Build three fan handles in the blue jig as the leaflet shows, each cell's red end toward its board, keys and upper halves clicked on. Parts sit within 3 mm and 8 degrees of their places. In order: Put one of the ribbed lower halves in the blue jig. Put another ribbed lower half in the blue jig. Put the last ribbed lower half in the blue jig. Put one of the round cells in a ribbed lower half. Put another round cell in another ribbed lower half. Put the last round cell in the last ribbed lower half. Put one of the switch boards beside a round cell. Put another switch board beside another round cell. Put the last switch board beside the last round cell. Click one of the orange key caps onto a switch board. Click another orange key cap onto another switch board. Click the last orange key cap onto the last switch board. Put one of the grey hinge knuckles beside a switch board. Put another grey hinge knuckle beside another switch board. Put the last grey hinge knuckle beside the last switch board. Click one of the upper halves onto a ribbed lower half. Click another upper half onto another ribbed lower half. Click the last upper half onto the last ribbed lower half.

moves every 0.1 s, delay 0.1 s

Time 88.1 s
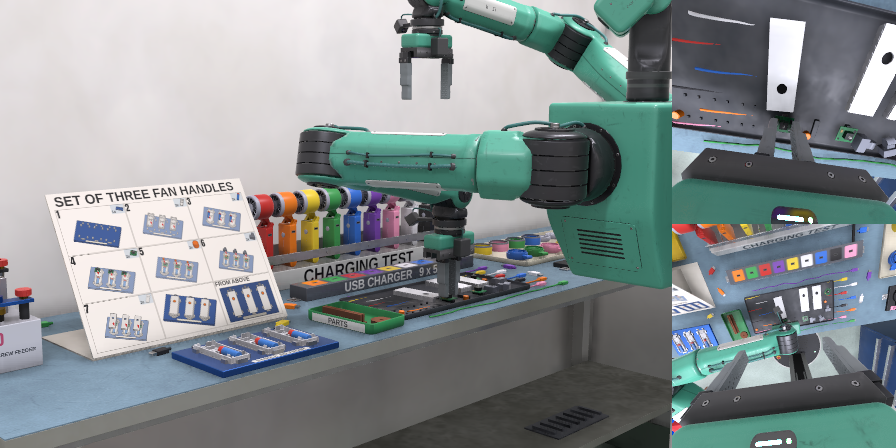C509 R543509740500600500574500567110e627479771 L554610726500600501573500568020e492533661

hold
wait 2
L500499500500500501497
L500499500500500501497
L501499499500500500497
L501499499500500500504
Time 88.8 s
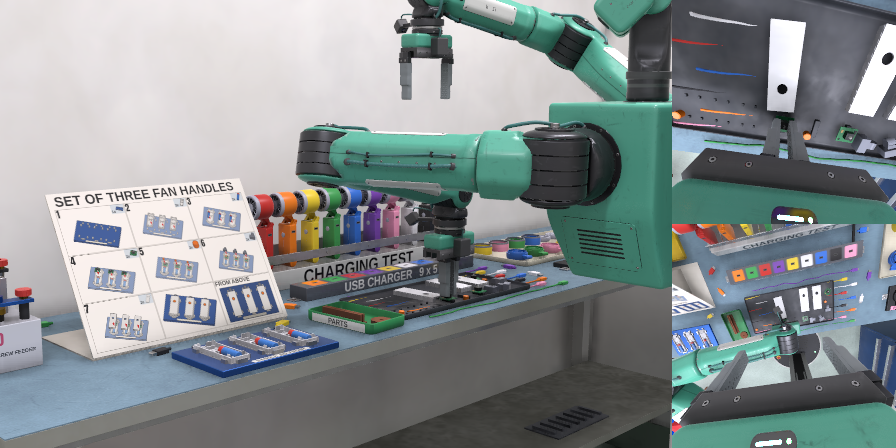C509 R543509740500600500574500567110e627479771 L554610726499600501573500568011e492533661

hold
hold
L501496500
L501492500
L501487499
L500484498
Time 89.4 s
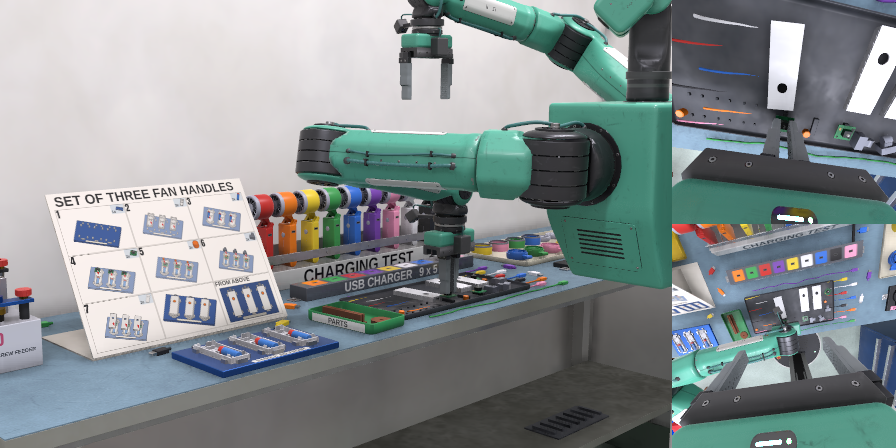C509 R543509740500600500574500567110e627479771 L554607726499600501573500568011e492531661

L496483495
L490484491
L481489483e489492474
L473495475e486494464
L466498468e484498454
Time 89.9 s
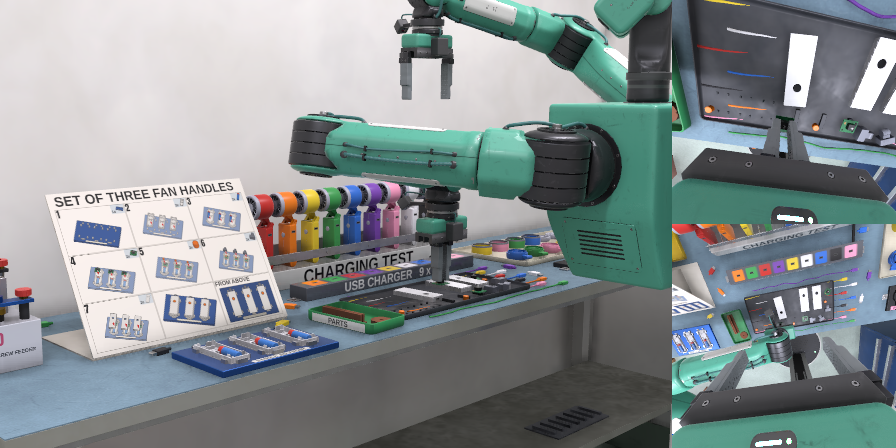C509 R543509740500600500574500567110e627479771 L546601719499600501573500568011e488527650

L461499465e484500446
L459500463e487501443
L459500463e491501443
L460499463e495501443
L460499463e499502444
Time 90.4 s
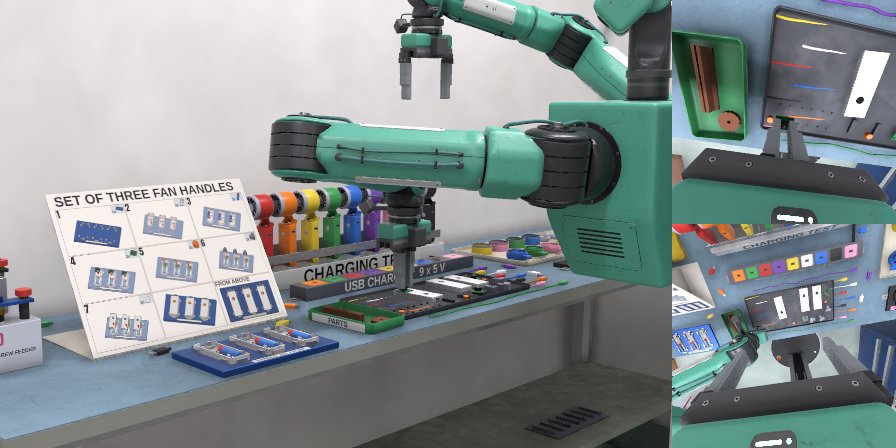C509 R543509740500600500574500567110e627479771 L524601699499600501573500568011e482527619

L459498463e502501444
L460499463
L460499464
L460500464
L459499464
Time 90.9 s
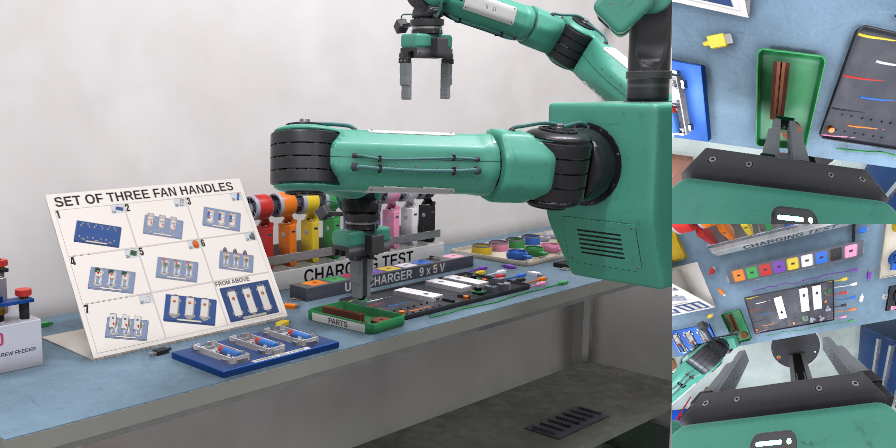C509 R543509740500600500574500567110e627479771 L500601677499600501573500568011e486529589

L459499464
L459499464
L459499464
L460499463
L460499463
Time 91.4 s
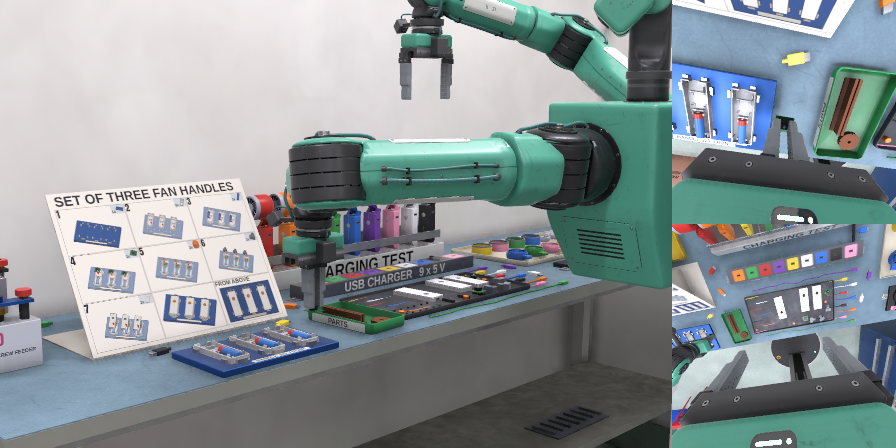C509 R543509740500600500574500567110e627479771 L478601657499600500573500568011e495532568

L459498464
L459498464
L460499464
L460499464
L462501466
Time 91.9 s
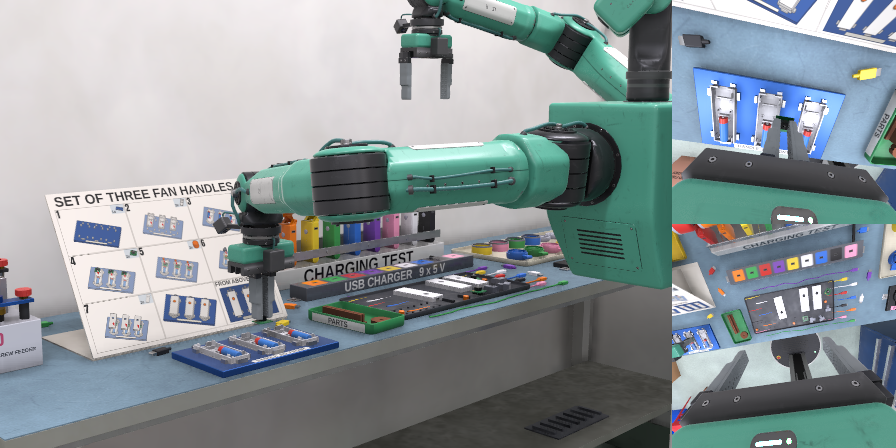C509 R543509740500600500574500567110e627479771 L458601639499600500573500568011e502534557

L466504469
L472507475500499501500
L479509481
L486508488
L492506493
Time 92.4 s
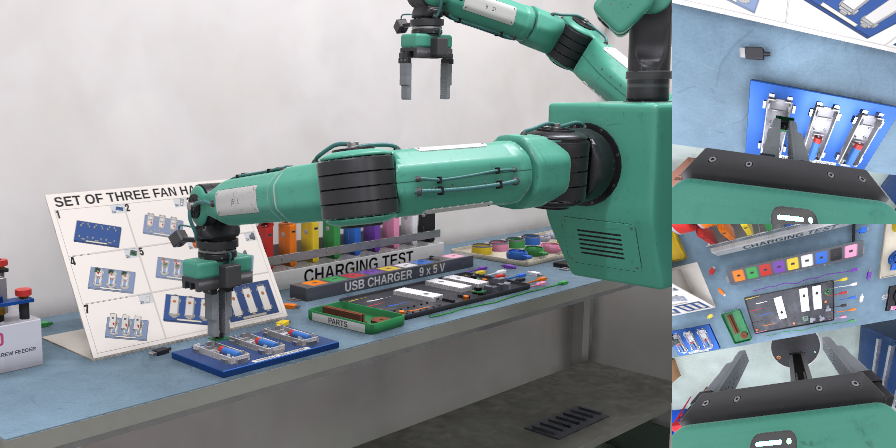C509 R543509740500600500574500567110e627479771 L444605627499600500573501569011e503535555

L498504497
hold
hold
L501499500
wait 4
L502498500
L502497501
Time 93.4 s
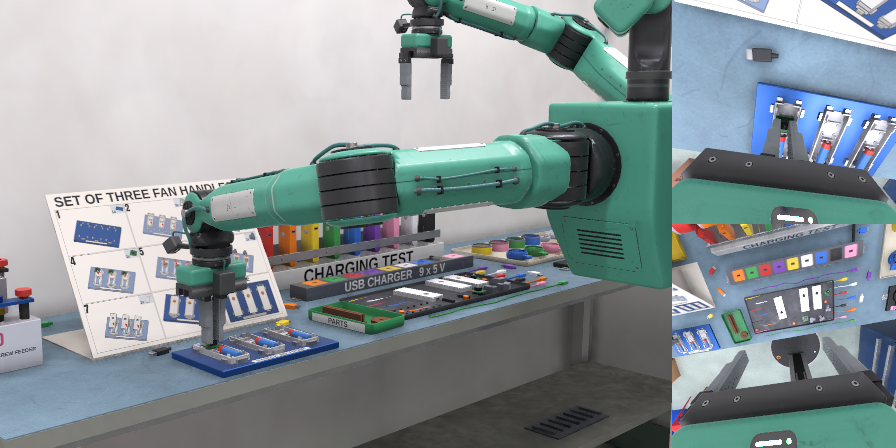C509 R543509740500600500574500567110e627479771 L444607626499600500573501569011e503535556

hold
hold
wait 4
L502502499
L503504499500500499500
L503504499
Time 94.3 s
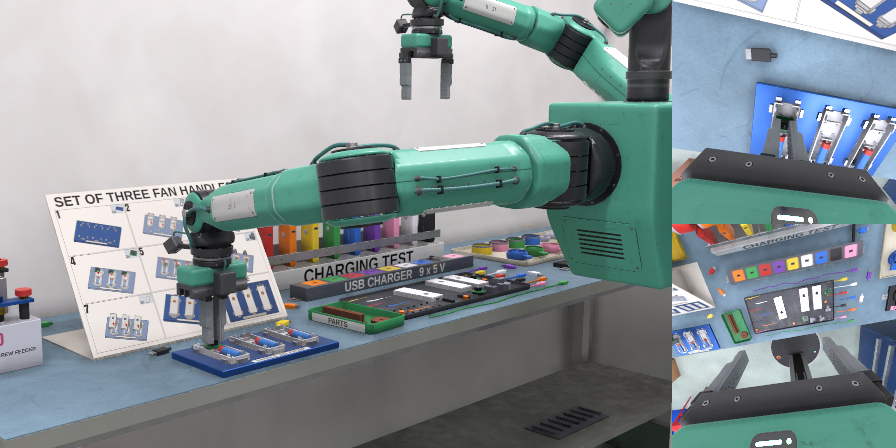C509 R543509740500600500574500567110e627479771 L444608626499600500573500569011e503535556

L501502499
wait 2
L502499500
hold
L502499500500500500510
L501498500500500500506
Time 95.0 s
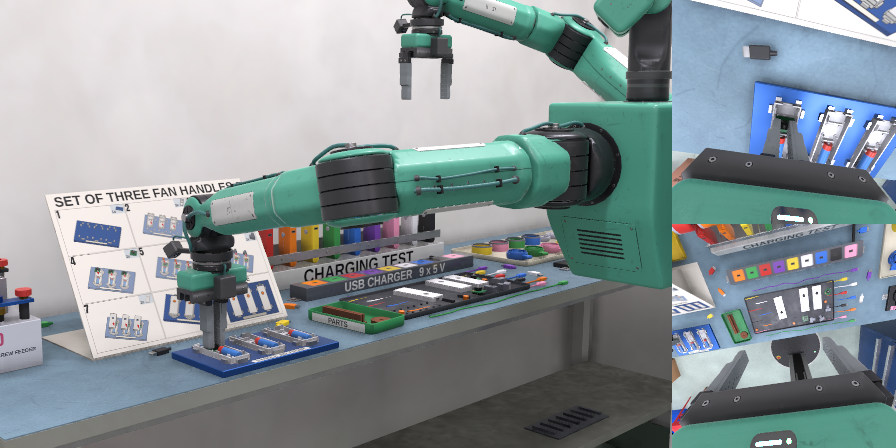C509 R543509740500600500574500567110e627479771 L444609626500600500573500569021e503535556

hold
hold
hold
hold
L502496500
L502493500
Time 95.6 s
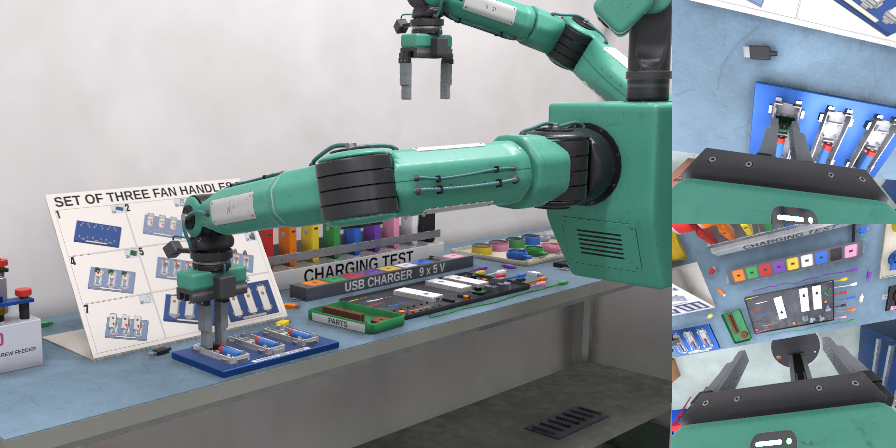C509 R543509740500600500574500567110e627479771 L444608626500600500573500569017e503535556

L501489500
L502486501
L506487505
L512489509
L521493517
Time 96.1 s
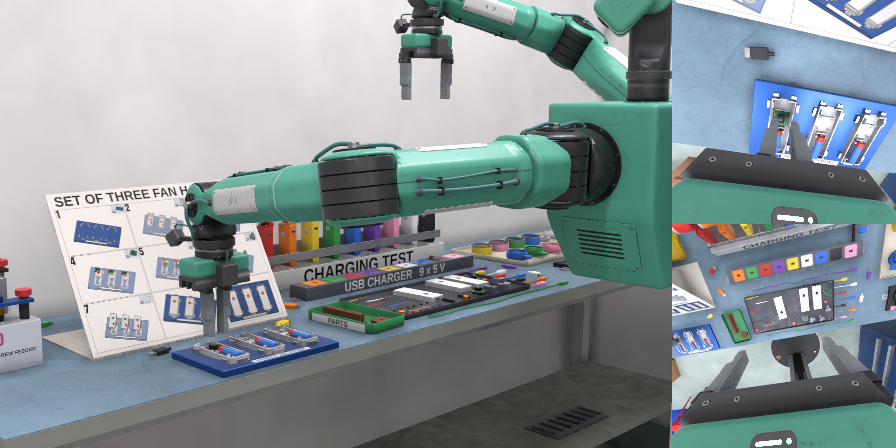C509 R543509740500600500574500567110e627479771 L447602629500600500573500569017e504534555

L530497525
L537499531
L541499535
L543499536
L544499537
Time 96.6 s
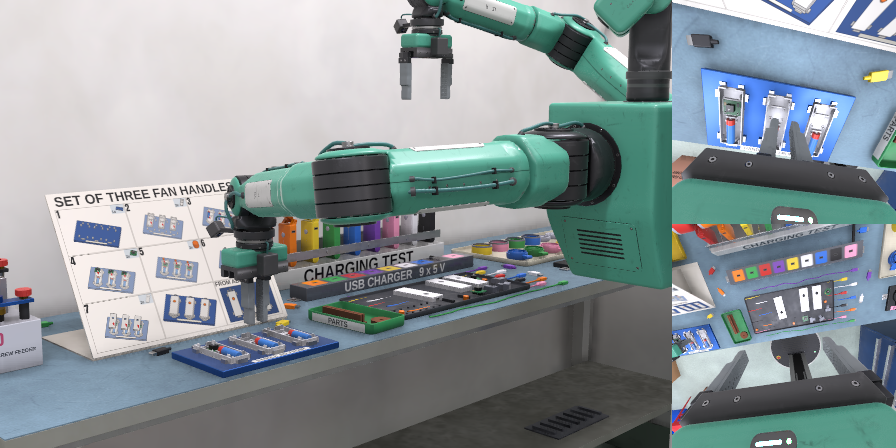C509 R543509740500600500574500567110e627479771 L467602646499600500573501569017e500535559

L543499537
Re497501499 L543498537e484497526
L544499536e483496530
L543498537
L543499537
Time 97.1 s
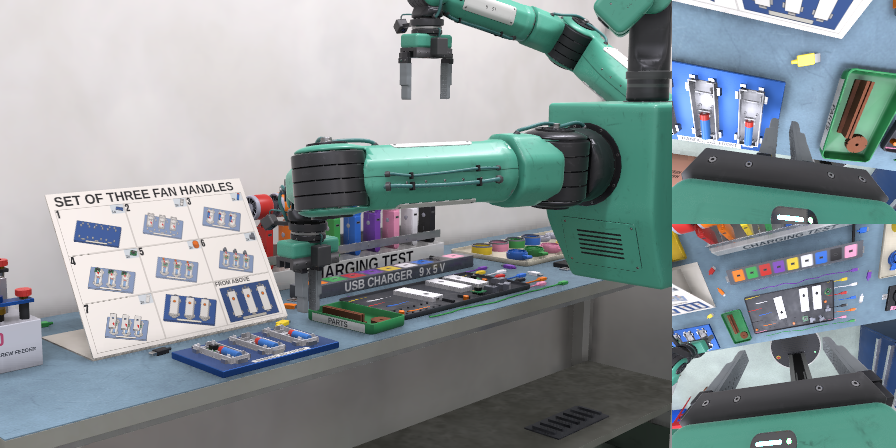C509 R543509740500600500574500567110e627479771 L487602665499600500573501569017e492534573

L543499537
L543499536e483500545
L543499536e487498549
L544499537500501500500e487499552
L544499537e490501555
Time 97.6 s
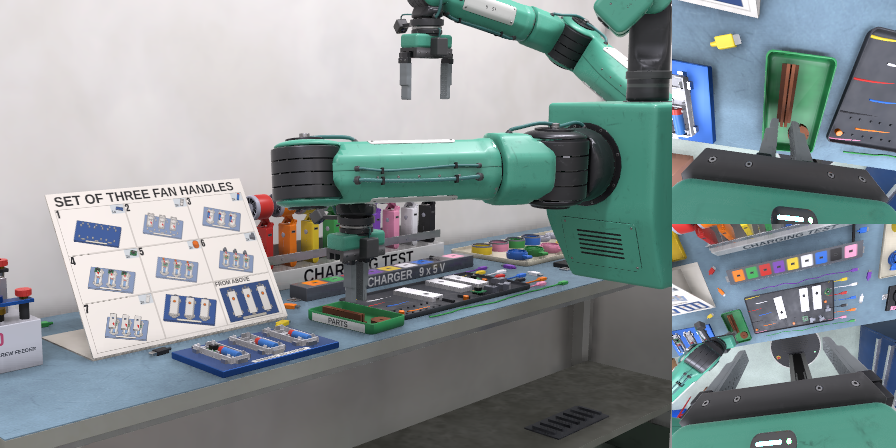C509 R543509740500600500574500567110e627479771 L511602687499600500573501568017e484533597

L543499537e493501556
L543499536e497501557
L543499536
L543499537
L543499537
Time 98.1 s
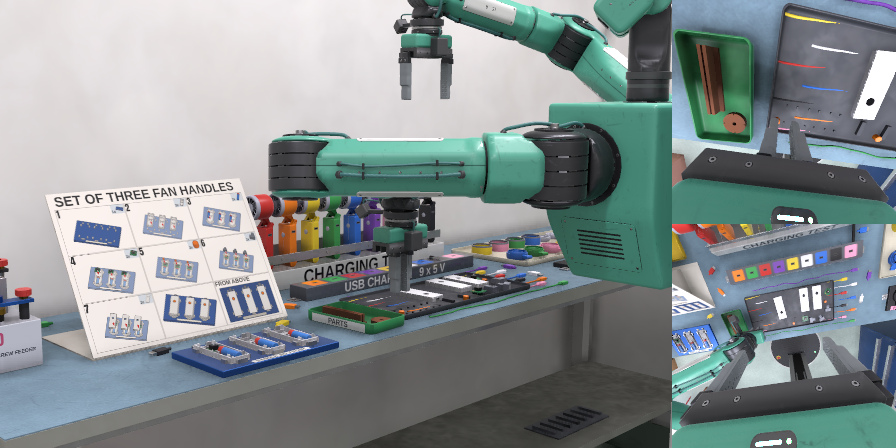C509 R543509740500600500574500567110e627479771 L531602705499600500573501568017e482534628

L543499537e512503559
L543499537e515501557
L543498537e518501555
L543499536e523503555
L542500536e524504550
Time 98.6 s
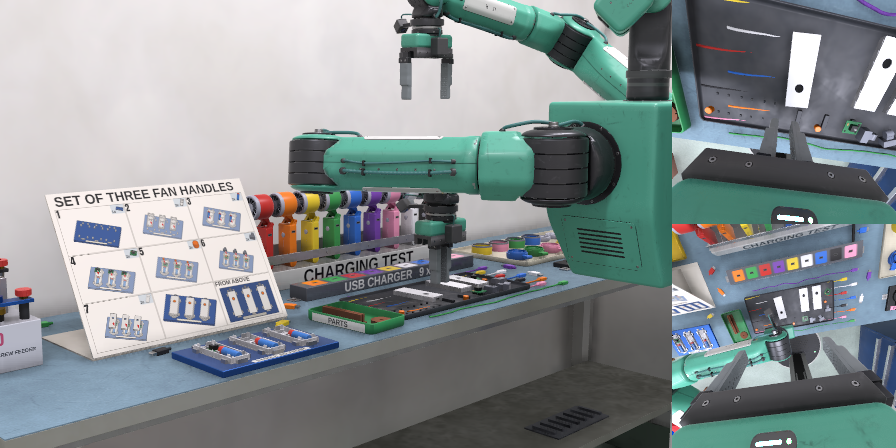C509 R543509740500600500574500567110e627479771 L553602726499600500573500568017e491535659

L539500534e526505546
L536501531e526503541
L530506524e523508532
Re498501500 L523506519e518507524
L515507512501500500500
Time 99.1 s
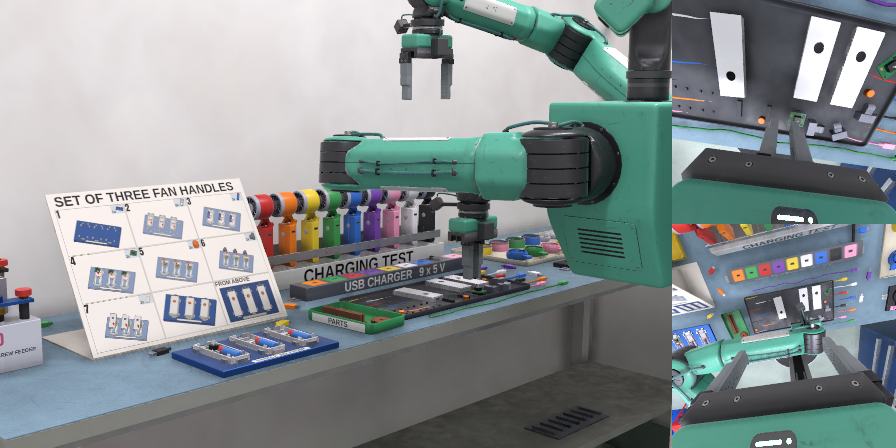C509 R543509740500600500574500567110e627478771 L570604741500600500573500568017e503537679

L509508507
L504503503
hold
hold
hold
hold
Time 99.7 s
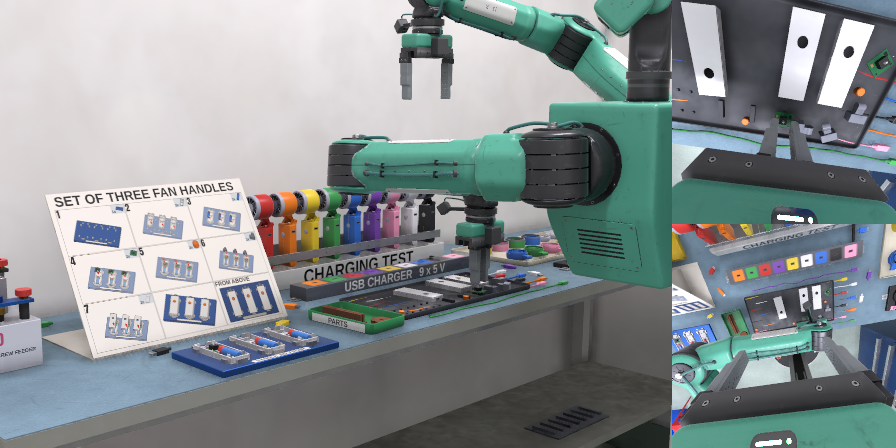C509 R543509740500600500574500567110e627479771 L572607743500600501573500568017e505539681

L500500499
hold
L500500498
L500499499
hold
hold
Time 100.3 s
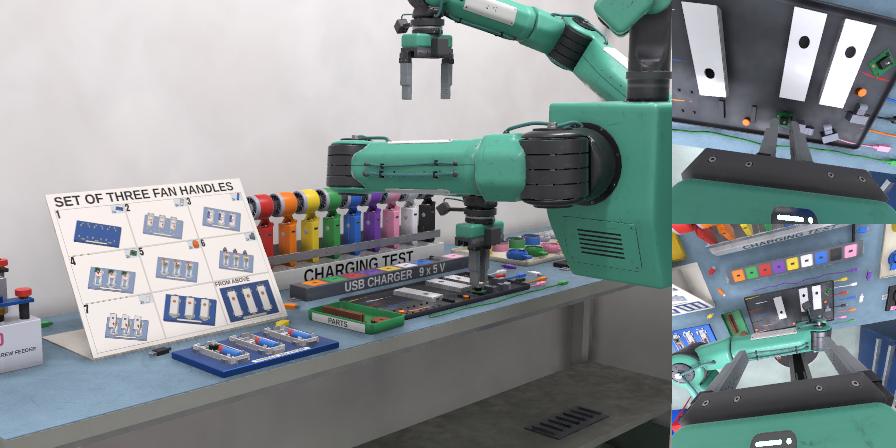C509 R543509740500600500574500567110e627479771 L572607743500600501573500568017e505539681

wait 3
L500502499
L500505499
L500506499
L501505499
L501504499
